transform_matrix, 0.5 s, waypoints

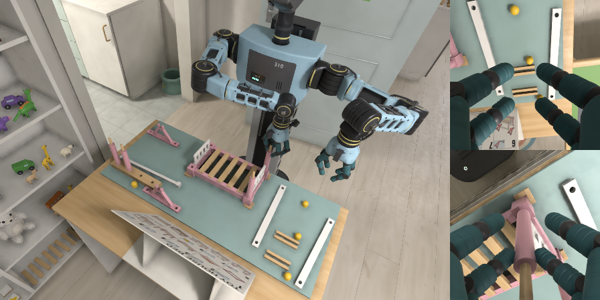R 302 144 172, 2 1 -100, 50 87 2, 34, tips 19 -25 131, 19 25 131, -19 16 130, -19 -16 129. L 423 356 319, 0 0 -100, 15 99 0, 19, tips 19 17 131, 19 -17 131, -19 -18 131, -19 18 131. Base. Camera 1044 308 961, -60 -31 -74, -50 86 5
right matrix: -0.866 0.500 0.017 0.302 0.500 0.866 0.015 0.144 -0.007 0.022 -1.000 0.172; gripper: 0.034; thumb: 0.019 -0.025 0.131; index: 0.019 0.025 0.131; middle: -0.019 0.016 0.130; ring: -0.019 -0.016 0.129
left matrix: -0.989 0.148 -0.001 0.423 0.148 0.989 -0.002 0.356 0.000 -0.002 -1.000 0.319; gripper: 0.019; thumb: 0.019 0.017 0.131; index: 0.019 -0.017 0.131; middle: -0.019 -0.018 0.131; ring: -0.019 0.018 0.131
base: 0.000 0.000 0.000

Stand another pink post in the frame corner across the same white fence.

right matrix: -0.866 0.500 0.018 0.302 0.500 0.866 0.016 0.144 -0.007 0.022 -1.000 0.164; thumb: 0.019 -0.026 0.131; index: 0.019 0.025 0.130; middle: -0.019 0.013 0.126; ring: -0.019 -0.013 0.126
left thumb: 0.019 0.018 0.131
